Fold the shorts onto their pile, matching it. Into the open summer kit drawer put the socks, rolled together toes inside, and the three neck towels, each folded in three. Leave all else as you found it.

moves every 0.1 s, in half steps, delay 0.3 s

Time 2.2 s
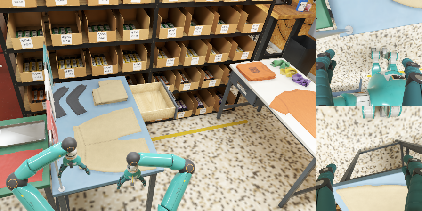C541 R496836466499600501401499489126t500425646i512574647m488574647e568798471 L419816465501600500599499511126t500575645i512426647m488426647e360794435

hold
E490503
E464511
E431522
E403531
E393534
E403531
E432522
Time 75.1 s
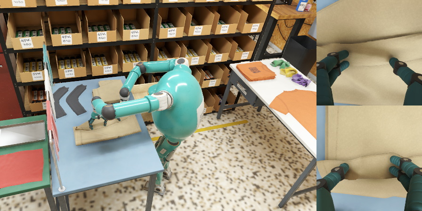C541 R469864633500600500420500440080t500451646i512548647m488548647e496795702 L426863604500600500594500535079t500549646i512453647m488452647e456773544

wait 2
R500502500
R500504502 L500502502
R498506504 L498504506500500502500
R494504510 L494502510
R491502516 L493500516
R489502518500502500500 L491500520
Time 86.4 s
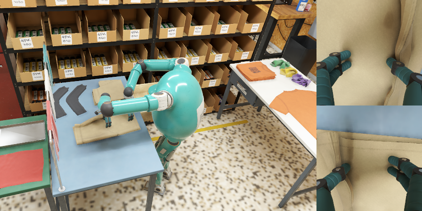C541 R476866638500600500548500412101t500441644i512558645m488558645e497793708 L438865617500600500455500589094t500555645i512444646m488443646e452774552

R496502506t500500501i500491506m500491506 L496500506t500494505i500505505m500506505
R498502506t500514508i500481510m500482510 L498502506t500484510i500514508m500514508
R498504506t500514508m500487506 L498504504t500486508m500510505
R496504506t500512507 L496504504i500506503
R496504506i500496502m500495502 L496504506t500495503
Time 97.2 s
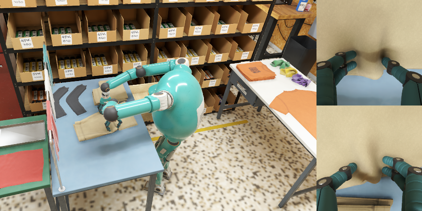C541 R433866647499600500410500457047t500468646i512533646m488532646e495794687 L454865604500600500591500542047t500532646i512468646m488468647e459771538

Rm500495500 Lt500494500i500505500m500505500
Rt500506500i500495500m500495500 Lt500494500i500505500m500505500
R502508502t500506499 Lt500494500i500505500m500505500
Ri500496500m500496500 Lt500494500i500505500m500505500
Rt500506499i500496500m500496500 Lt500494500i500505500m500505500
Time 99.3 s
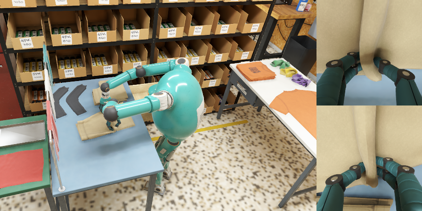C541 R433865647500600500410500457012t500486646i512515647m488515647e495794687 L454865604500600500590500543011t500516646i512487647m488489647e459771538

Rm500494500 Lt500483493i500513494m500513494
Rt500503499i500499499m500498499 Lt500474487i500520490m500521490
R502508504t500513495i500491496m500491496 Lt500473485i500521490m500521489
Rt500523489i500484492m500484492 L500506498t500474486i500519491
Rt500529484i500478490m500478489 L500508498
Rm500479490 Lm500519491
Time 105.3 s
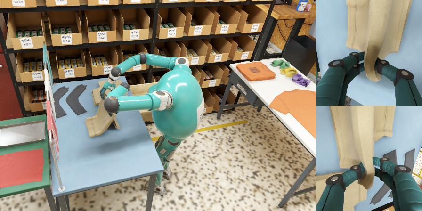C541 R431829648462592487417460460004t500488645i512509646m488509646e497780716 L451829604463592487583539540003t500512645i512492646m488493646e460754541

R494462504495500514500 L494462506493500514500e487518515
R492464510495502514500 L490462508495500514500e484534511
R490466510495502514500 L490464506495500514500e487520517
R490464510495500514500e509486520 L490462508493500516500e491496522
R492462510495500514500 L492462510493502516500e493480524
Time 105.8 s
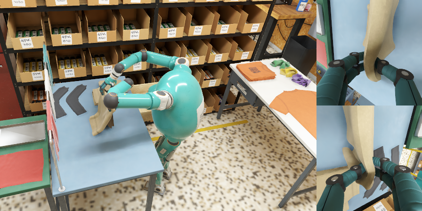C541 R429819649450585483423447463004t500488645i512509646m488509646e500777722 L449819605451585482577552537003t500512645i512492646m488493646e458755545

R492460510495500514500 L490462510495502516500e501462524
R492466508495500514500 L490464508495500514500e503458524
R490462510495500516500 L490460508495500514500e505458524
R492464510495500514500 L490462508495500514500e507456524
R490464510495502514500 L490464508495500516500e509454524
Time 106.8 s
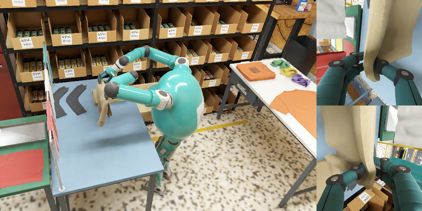C541 R424798654429567476440426470004t500489645i512510646m488509646e504773731 L443798610429566475559575530002t500512644i512492646m488493646e459737557

hold
hold
hold
hold
hold
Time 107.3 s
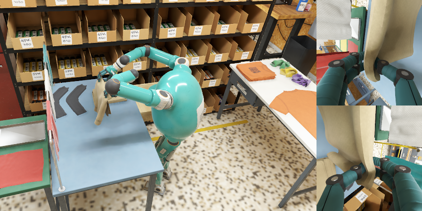C541 R423797654427564475442424471004t500489645i512510646m488509646e505773731 L443796610428565475558576529002t500512644i512492646m488493646e460737558

hold
R496496510 L496498508498502502500e500492508
R493494518 L493494518e501486518
R493492524 L491492524e503480522
R493494526498502498500 L491494524500502500500e505482522
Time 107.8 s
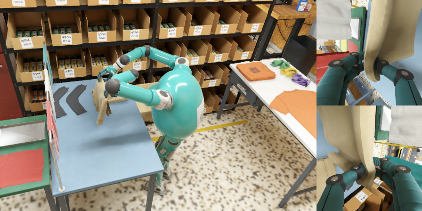C541 R423797654427564475442424471004t500489645i512510646m488509646e505773731 L443796610428565475558576529002t500512644i512491646m488493646e460736559

R489494530 L487496529e505480526
R485498535 L485498535498502500500e503478534
R484500539 L483500537e499488538
R486498539 L484498539e497494534
R486498539 L484498539
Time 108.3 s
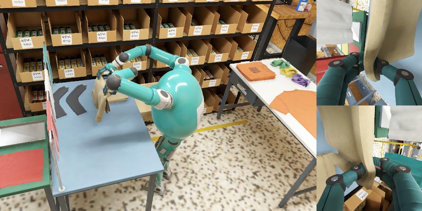C541 R421795661428565475441424472004t500489645i512510646m488509646e507772735 L440795617427564475558577528002t500512644i512491646m488493646e461731566

R486498539498502500500 L483498537500502500500
R486500539 L483500537
R486500539 L484500539
R486500539 L484500539
R486498539 L483498537498502500500
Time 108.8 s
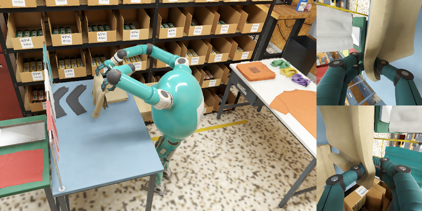C541 R417795672428565475441424473004t500489645i512510646m488509646e510773739 L435795627427564475559577526002t500512644i512491646m488493646e459731575

R486498539498502500500 L485498537
R486500539 L485500537
R486500539 L483500537
R486498539 L483498537
R486498539 L484498539498502500500
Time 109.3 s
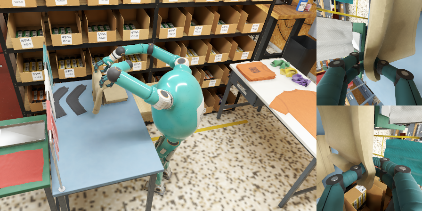C541 R413795681428564475441424474004t500489645i512510646m488509646e512773741 L431795637427564475559577525002t500512644i512491646m488493646e459732582

R486500539498502500500 L484498539
R486500539 L483500537
R486498539 L483500537
R486498539 L485498537
R486500539 L486498539498502502500
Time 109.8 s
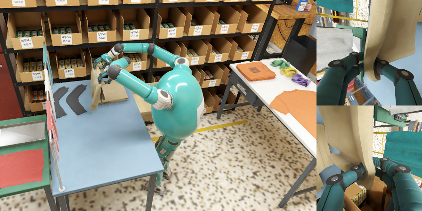C541 R409795693428564475440424476004t500489645i512510646m488509646e514774744 L426795648428564475560577524002t500512644i512491646m488493646e459734593

R486500539 L484498539
R486498539498502500500 L483500537
R483498537 L483498537500502500500
R485500537 L483498537
R486500539 L483498537
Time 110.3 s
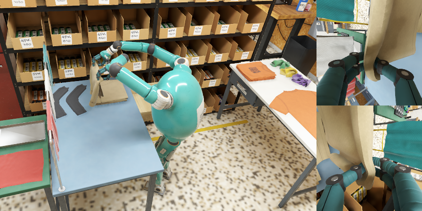C541 R405795702428564475440424476004t500489645i512510646m488509646e515775744 L422795657427564475559577523002t500512644i512491646m488493646e459736600

R486498539 L484500539
R486498539498502500500 L484498539498502500500
R486498539 L485498537
R487500535 L487500533
R489502528 L489504528
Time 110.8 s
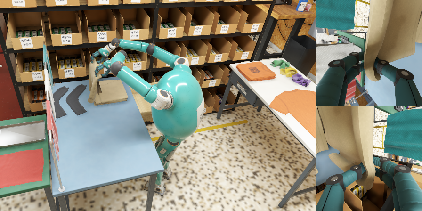C541 R401795714428564475440423477004t500489645i512510646m488509646e514775743 L417795668427564475560577523002t500512644i512491646m488493646e462740611

R491504526500502500500 L489504526
R491504524 L489504524
R495500516 L493502514
R498500506
L502498500
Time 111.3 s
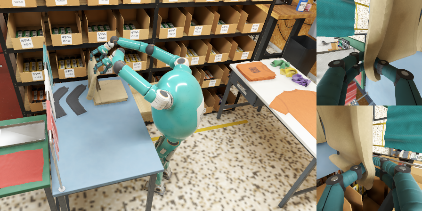C541 R398796722428564476439424478004t500489645i512510646m488509646e512775741 L414796677428564475560577522002t500512644i512491646m488493646e464744619

L502498500
hold
hold
hold
hold
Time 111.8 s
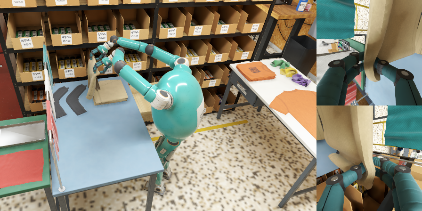C541 R397796724427564476439424478004t500489645i512510646m488509646e512775741 L413796678427564475560577522002t500512644i512491646m488493646e464744619

hold
hold
hold
hold
hold
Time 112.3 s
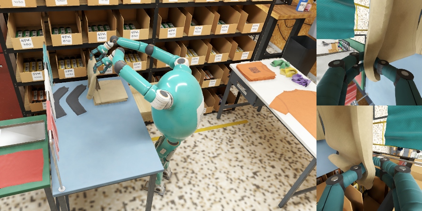C541 R397796724427564476439424478004t500489645i512510646m488509646e512775741 L413796678427564475560577522002t500512644i512491646m488493646e464744619

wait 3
R504508502498500500500e504498506 L504510500498502500500
R508518502 L506520502
R508524504 L508524504
R508524502 L508522504500500500500
R508524502 L508522504
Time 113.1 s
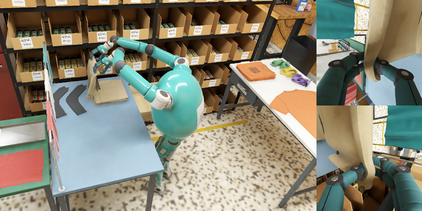C541 R397797724428564475439423479004t500489645i512510646m488509646e513776742 L413797678427564475561577521002t500512644i512491646m488493646e464745620

R508524502500498500500 L508524504
R510522504 L508522504
R510520506 L508520504
R510520504 L510520504
R512522504 L512522504
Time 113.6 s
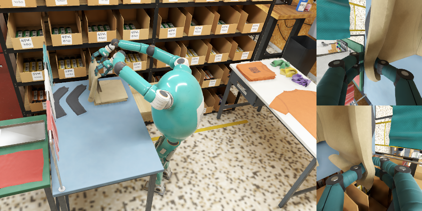C541 R399803724428564475439423479004t500489645i512510646m488509646e515779744 L415803679427564475561577521002t500512644i512491646m488493646e464748621

R512522504 L512522504
R510520504 L512522504
R510520504 L510520504
R512520504 L510520504
R512520504 L512520504
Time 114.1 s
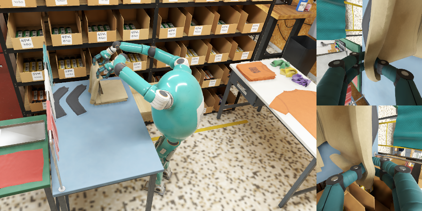C541 R402809725428564475439423478004t500489645i512510646m488509646e519783747 L418810680427564475561577521002t500512644i512491646m488493646e464751623

R512522504 L512522504
R510520504 L510522504
R510522504 L510522504
R510522504 L510520504
R512520504 L512520504
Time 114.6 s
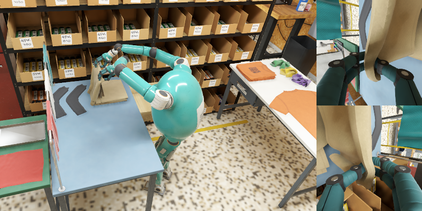C541 R405815726428564475439423478004t500489645i512510646m488509646e522787750 L421815681427564475561577521002t500512644i512492646m488493646e465754625

R514518505 L514520505
R516518505 L516520505
R518518507 L518518505
R520520505e519502515 L518518505
R518518505 L518518505
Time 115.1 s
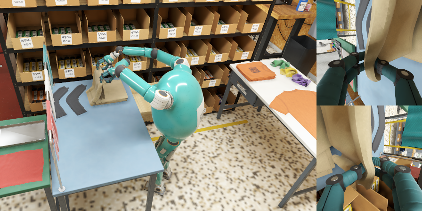C541 R409821728428564475439423478004t500489645i512510646m488509646e525790752 L425821682427564475561577521002t500512644i512491646m488493646e465757627

R518518505 L518518505
R518516507 L516516507
R518518505498500500500 L518518507
R518518505 L518518505
R516516505 L516516505
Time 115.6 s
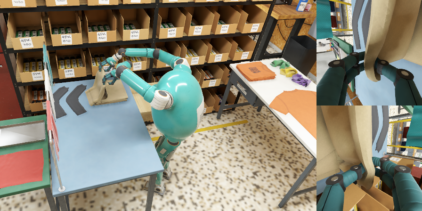C541 R414826729428564475439423478004t500489645i512510646m488509646e530791755 L429826684427564475561577521002t500512644i512491646m488493646e467760630

R510508504 L510510504
hold
R500500500
hold
L500500500
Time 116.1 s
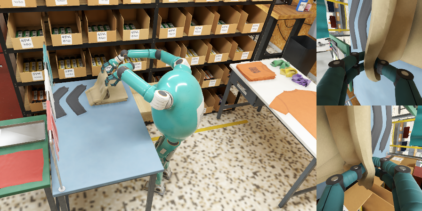C541 R417830730428564475439423479004t500489645i512510646m488509646e534793757 L433830685427564475561577521002t500512644i512492646m488493646e468762631

hold
R500500500
R506506502 L506506502
R514512505 L514514505
R518516507 L518518505
R518516507 L518516507500500502500
R518518505 L518516505
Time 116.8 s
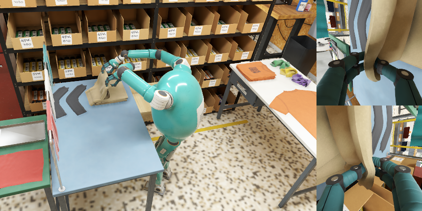C541 R418831731428564474439423479004t500489645i512510646m488509646e534793757 L434831685428564475561577521002t500512644i512492646m488493646e468762632

R518518505500500502500 L518516505
R518518505 L518518505
R518516507 L518518507
R518516507 L518516507500500502500
R518516505 L518516505
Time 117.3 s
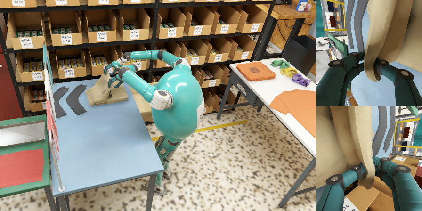C541 R424836733427564475440423479004t500489645i512510646m488509646e540796759 L439836687427564475560577521002t500512644i512492646m488493646e471766635

R518518505500502502500 L518518505
R518518505 L518518505
R518516505 L520516507500500502500
R518516507 L518514507
R520516507500500502500 L520516507
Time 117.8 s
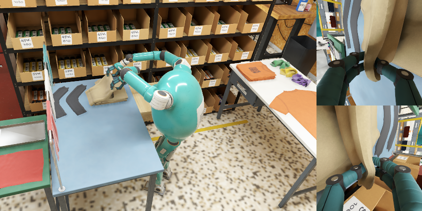C541 R428841734426563475441422479004t500489645i512510646m488509646e545797761 L444841689427563475560577521002t500512644i512491646m488493646e473770638

R520516507 L520516505500500502500
R520516507498500502500 L520516507
R520514505 L518516507498502502500
R520516507500500502500 L518514507
R518516507500500502500 L520514507500500502500
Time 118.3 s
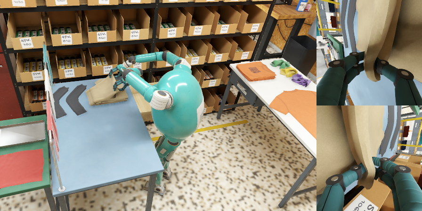C541 R434845736426562475442422480004t500489645i512510646m488509646e551799763 L450845691426562475558578521002t500512644i512491646m488493646e477773641

R518516507 L520516507500500502500
R520514507498500502500 L520516507500500502500
R520514507 L520514505498500502500
R518512505500500502500 L520514505498500502500
R518512505500500502500 L518512507500500502500
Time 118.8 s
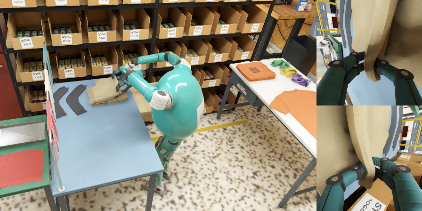C541 R439849738425561475443421480004t500489645i512510646m488509646e556800764 L455849692424561475557580520002t500512644i512491646m488493646e481777644

R516512505498500504500 L518512507500500502500
R518514505 L516512505500500504500
R518512507 L518512505
R518512507500500502500 L518512507498500502500
R516512505 L518512507
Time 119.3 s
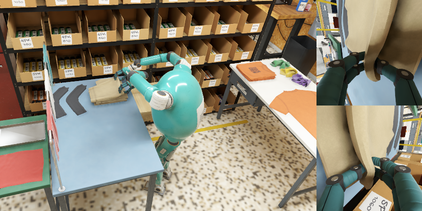C541 R443852739423559474445419480004t500489645i512510646m488509646e560801764 L459852694424559474556581520002t500512644i512491646m488493646e484780647

R512510504498500502500 L512508504
L504502502
hold
hold
R506500500 L504500500
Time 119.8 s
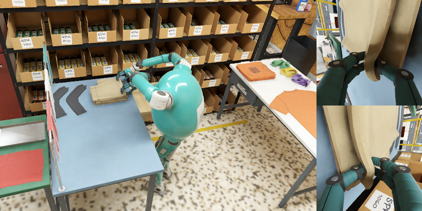C541 R447855741422557474446418481004t500489645i512510646m488509646e564802765 L463855695423558474555582519002t500512644i512491646m488493646e489783649

R510500500 L510502502500500502500
R512502502 L512502502
R512502502 L512500502
R512500502 L512500502
R510500500 L512500502
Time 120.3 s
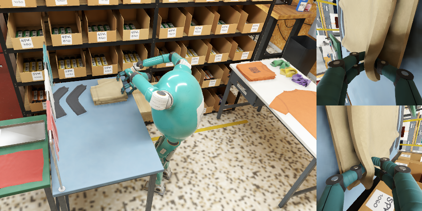C541 R449855741422557474446418481004t500489645i512510646m488509646e566802765 L464855695422557474554582519002t500512644i512491646m488493646e490784649

R506500500
Re498492502 L504500500
hold
hold
hold
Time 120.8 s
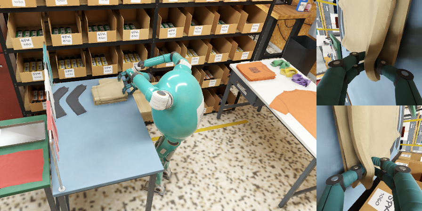C541 R451856741422557474446418481004t500489645i512510646m488509646e567801766 L467856696422557474554582519002t500512644i512491646m488493646e491784650

Rt500525486i500481491m500481491 L500500500t500477488
Rt500516491i500489494m500489494 Lt500486492i500510494m500510494
Rt500500498i500502499m500502499 Lt500500499i500497499m500496499
R502500500t500490500i500511500m500511500 Lt500510501i500488500m500487500
Rt500489501i500512501m500512501 Lt500511502i500487501m500487501
Rt500489501i500512501m500512501 Lt500511502i500488501m500487501
Rt500494501i500505501m500505501 Lt500505501i500495501m500495501
Rt500499500i500501500m500501500 Lt500501500i500499500m500499500
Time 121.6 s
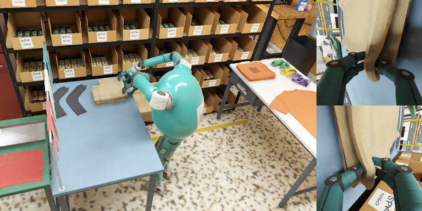C541 R451856741422557474446418481014t500484645i512515646m488514646e567800766 L467856695422557474554582519013t500516645i512486646m488486646e491784650

R500500500 Li500501500
L502500500
R500498500i500499500 L502498500
hold
R502498500 L500498502
hold
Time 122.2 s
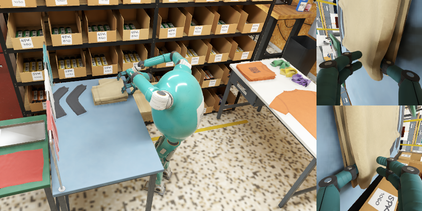C541 R451855741422557474446418481027t500478645i512522647m488522647e567800766 L467856695422557474554582519027t500523646i512478647m488478647e491784650

L502498500
hold
L500500500
hold
hold
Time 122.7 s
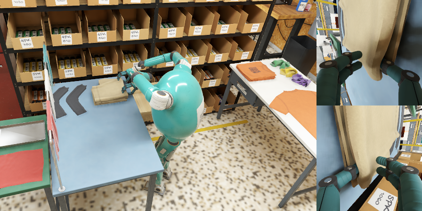C541 R451855741422557474446418481027t500477645i512521647m488522647e567800766 L467855696422557474554582519027t500523646i512478647m488479647e491784650

hold
R510500504 L508500502
R518500507 L518500503502500498500
R522500509 L522500505
R522502509500498498500 L522502505502500496500
R522502507 L520502505
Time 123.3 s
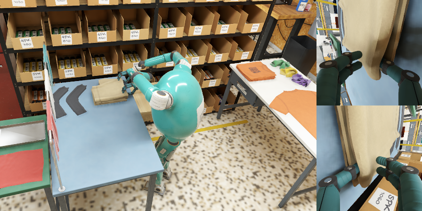C541 R453855742422557474446418481027t500477645i512521647m488522647e569799766 L469855696423558474554582520027t500523646i512479647m488479647e492784650

R522502507 L520502505500500496500
R522500507500500498500 L520500503502500494500
R520496507 L518498501504500492500
R518496507502500496500 L516496501504500490500
R518498505502500494500 L518496501504500488500
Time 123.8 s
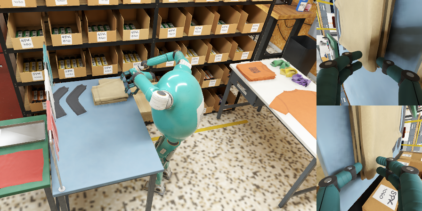C541 R459855744423558473445419481027t500477645i512521647m488522647e574797767 L475856697425561475557579520027t500523646i512479647m488479647e493784651

R518496505502500496500 L518496499504500490500
R518496505502500496500 L516496499504500490500
R514490503502500494500 L510490498504500488500
R508482502502500492500 L504484494504500488500
R504478500502500492500 L502480492504500488500
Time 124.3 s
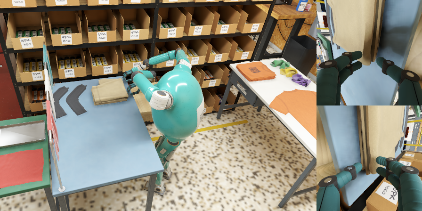C541 R464855745425562474442421479027t500477645i512521647m488522647e578793768 L480854697431569477565573523027t500523646i512479647m488479647e491781650

R504478500504500492500 L502478494504500488500
R504478500504500492500 L504478494504498488500
R504480500504500492500 L504480494504498488500
R504480500502500492500 L502480494504500488500
R504480498502500494500 L502480494504500488500
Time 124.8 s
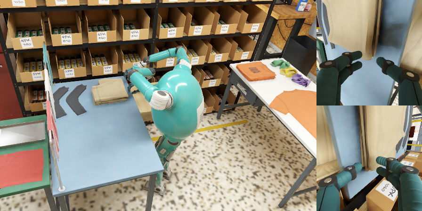C541 R466850746430567476437426478027t500477645i512521647m488522647e578788769 L480850696438576480572565525027t500523646i512479647m488479647e485777647

R504488498
L500496498
hold
hold
R492488492502498494500t500496500i500505500m500504500 L487488472504494494500
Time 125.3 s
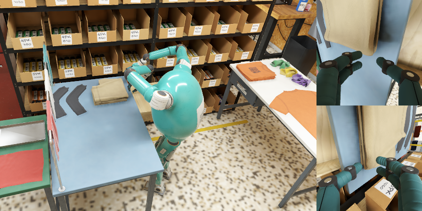C541 R467846745433571477433429477027t500477645i512521647m488522647e577784769 L481846695445582482577558527027t500523646i512479647m488479647e479773643

R483476483504496488500t500490500i500510500m500509500 L474478443507486486500
R479470477505494486500t500491500m500509500 L465472429509482482500
R481472479505496486500 L469474431507482482500
R481472481506496488500 L469472433507482484500
R481472481506496488500 L469472433507482484500
R481472479506496488500 L469474433507482484500
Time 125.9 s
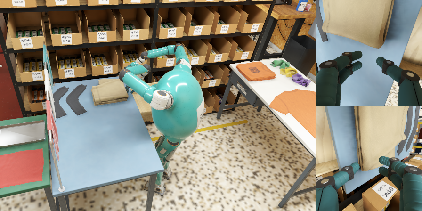C541 R464841742440577477428436473043t500469646i512529647m488529647e571783769 L476841683456588482579548538027t500523646i512479647m488479647e465769629

R481472479504496488500 L469474433507482484500
R483472481504494488500 L469474433507482484500
R483474481506494488500 L471474433507482484500
R481480481506496490500 L477480429508476488500
R483488481506496492500 L483490425508472492500
